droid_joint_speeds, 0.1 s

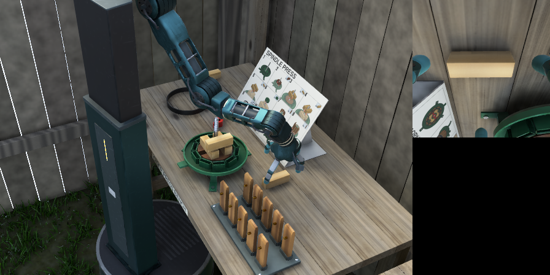R joints 77 30 65 27 -75 150, 251 -443 81, 6 26 -96, -72 68 14, 132, tips 0 -75 152, 64 37 153, -65 37 153. Torso joints 744. Base. Camera -825 -1303 1302, 51 59 -63, 76 -65 1

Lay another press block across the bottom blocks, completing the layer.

[-0.03, -0.10, 0.00, 0.00, 0.10, -0.01, 0.10, 0.000, 0.000, 0.000, 0.000, 0.000, 0.000, 0.000, 0.000, 0.000, -0.001, 0.000, 0.000, 0.00]
